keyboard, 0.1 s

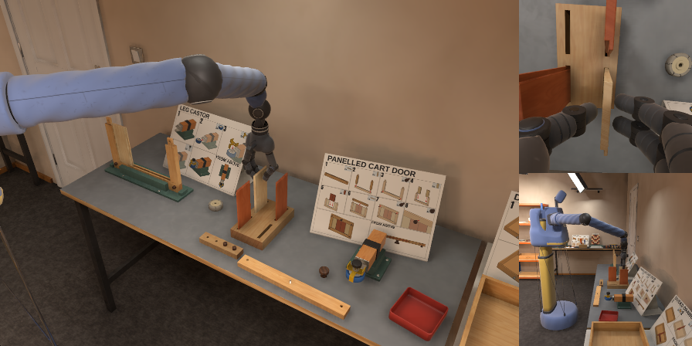R -9 909 1392, 0 100 -1, -83 1 55, 19, tips 0 -21 177, 15 20 178, -15 20 178. Base. Camera 1101, -1 54 84, 100 2 0

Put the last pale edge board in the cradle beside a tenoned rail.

> x9 thumb 0 3 0 index 0 -3 0 middle 0 -3 0
